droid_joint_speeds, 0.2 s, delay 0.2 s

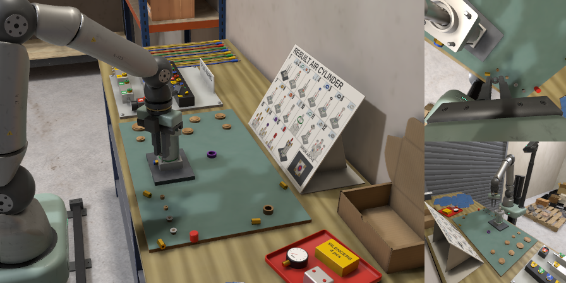R joints 10 6 29 121 -4 54 -23, 408 119 1007, 0 0 -100, 71 -71 0, 16. Torso joints 487. Base. Camera 244 -1004 1667, 23 84 -49, 96 -26 -1

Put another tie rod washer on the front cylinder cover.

[-0.31, 0.18, 0.13, -0.45, -0.11, 0.31, 0.46, 0.88, 0.000, 0.000, 0.000, 0.00]
